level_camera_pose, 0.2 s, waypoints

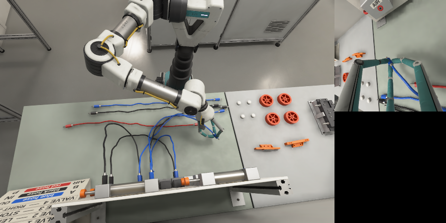R 281 840 223, 49 79 -38, -62 62 48, 8, tips 0 -11 196, 8 6 198, -8 6 198. Base. Camera 904, 6 93 37, 100 -6 0
R570710306549579462438562548008t500500500i500500500m500500500 B500500500

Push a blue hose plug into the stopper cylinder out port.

R571706306548576457443565551057t500529488i452476469m548476469
